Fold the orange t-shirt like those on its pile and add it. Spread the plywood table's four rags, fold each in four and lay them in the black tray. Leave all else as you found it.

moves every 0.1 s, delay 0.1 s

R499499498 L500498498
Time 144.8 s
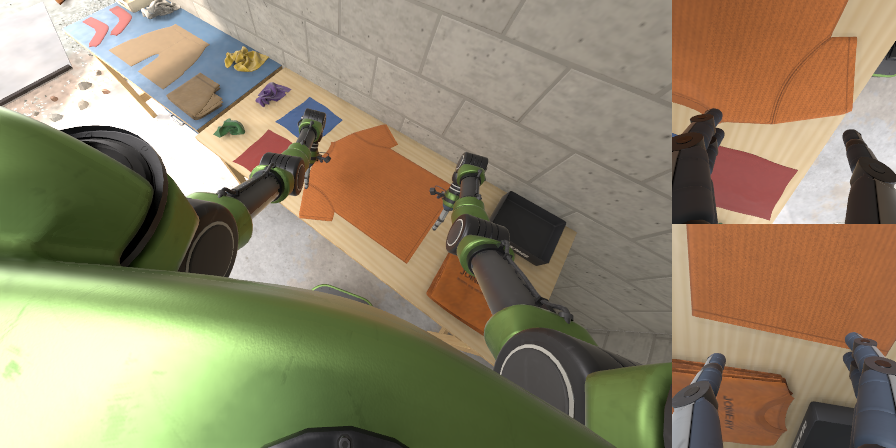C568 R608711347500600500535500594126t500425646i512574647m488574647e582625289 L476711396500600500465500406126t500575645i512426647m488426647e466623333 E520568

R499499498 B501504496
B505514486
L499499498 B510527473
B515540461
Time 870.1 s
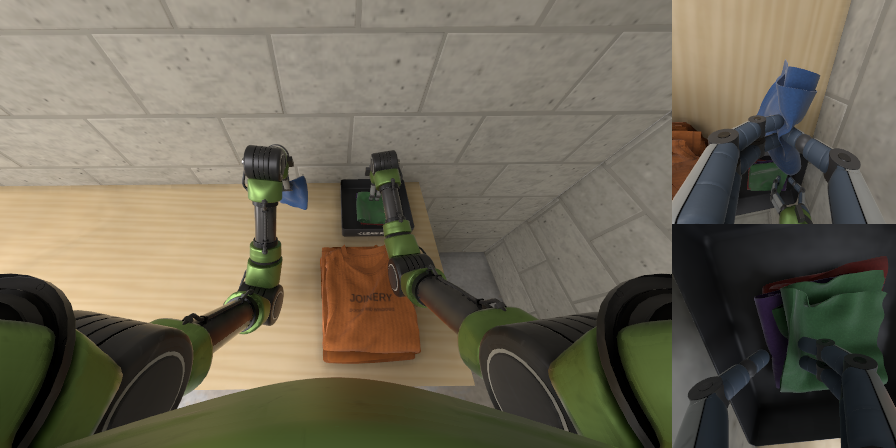C558 R540678400500600500494500400032t500475645i512524647m488524646e549639298 L462635375500597526494474596000t500506643i512491645m488491645e452647283 E500558

hold
R500493500t500499500i500501500m500501500
R501487500t500498500i500502500m500502500
R502477498502501501500
R505470495503503501500t500498500i500502500m500502500
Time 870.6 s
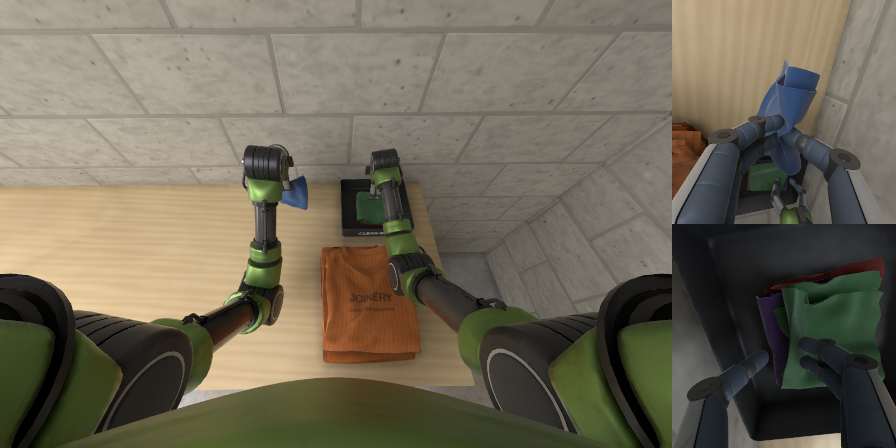C558 R540676400500600500494500400034t500474645i512525647m488525646e549638298 L462635375500597526494474596000t500506643i512491645m488491645e452647283 E500558

R509467490504504501500
R513467486505504500500t500498500i500502500m500502500
R516469483505504500500
R517470482504503500500
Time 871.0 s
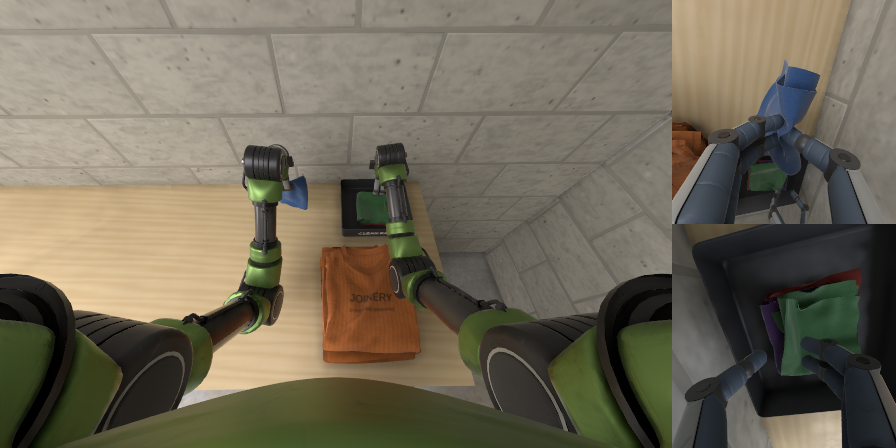C558 R543667397500600505490505401038t500472645i512527647m488527646e550640296 L462635375500597526494474596000t500506643i512491645m488491645e452647283 E500558

R516474484503503500500i500501500
R513480486502502500500
R508487491
hold
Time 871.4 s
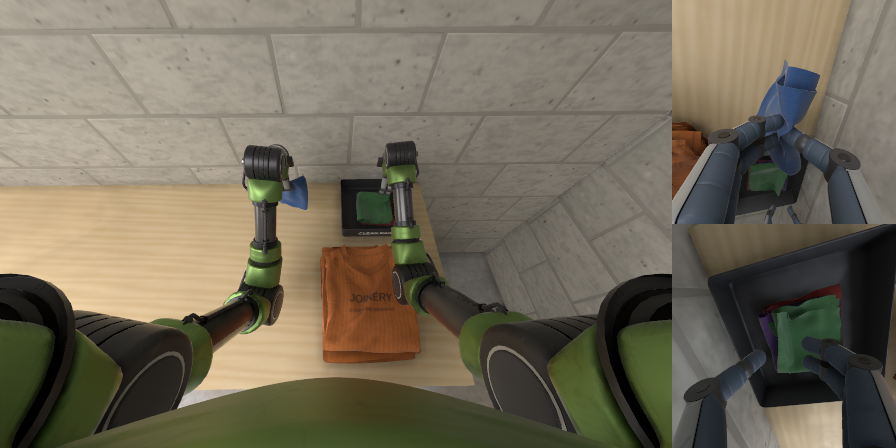C558 R548659393500600508487508401039t500471645i512528647m488527646e552642293 L462635375500597526494474596000t500506643i512491645m488491645e452647283 E500558

R501497497
hold
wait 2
R506498497501501500500 L505499498
R513497494501502500500 L512498498
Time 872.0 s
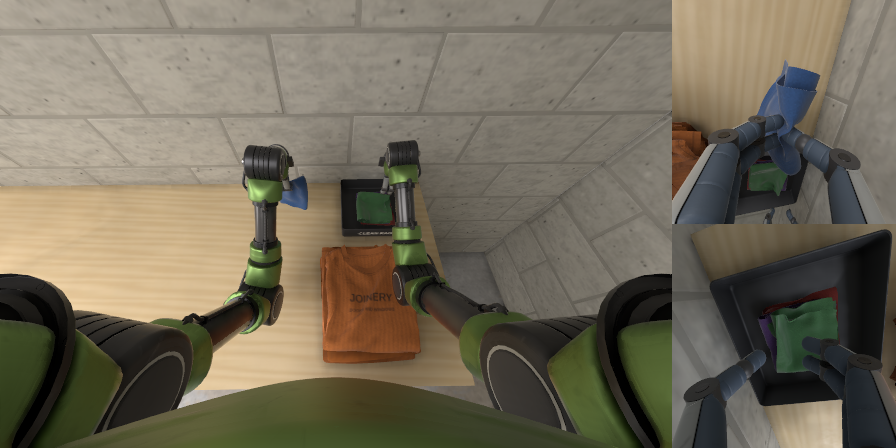C558 R548658392500600508487508401039t500471645i512528647m488527646e552642292 L462635375500597526494474596000t500506643i512491645m488491645e452647283 E500558

R524495490501504500500 L521498497
R532493486502506501500 L529497496
R537492484502507501500 L534497495500501500500
R539492483502507501500 L537497495
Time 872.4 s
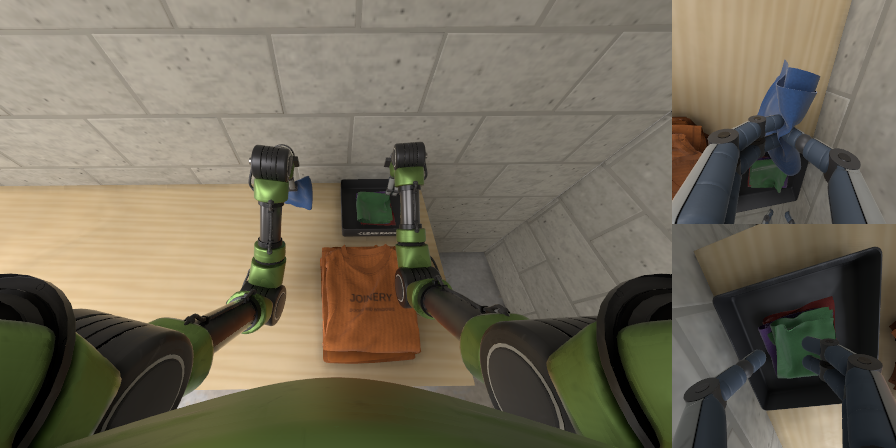C558 R554657390500600510484509402039t500471645i512528647m488527646e554643291 L467635374500597526494474596000t500506643i512491645m488491645e455647283 E500558

R539492482502507501500 L539497495499501500500
R539491481502508501500 L540498495
R538492480502508501500 L542498495
R536492480502508501500 L543498495
